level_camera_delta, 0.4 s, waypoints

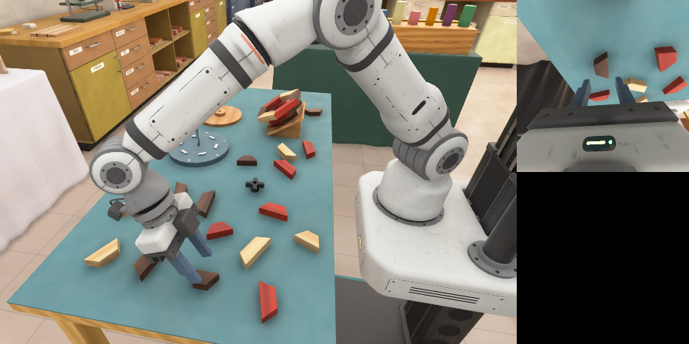R -104 455 344, 41 91 -8, 21 -1 98, 46. Base. Camera 513, 0 59 81, 100 0 0

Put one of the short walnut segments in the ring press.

R496534500500499500500 B500500500
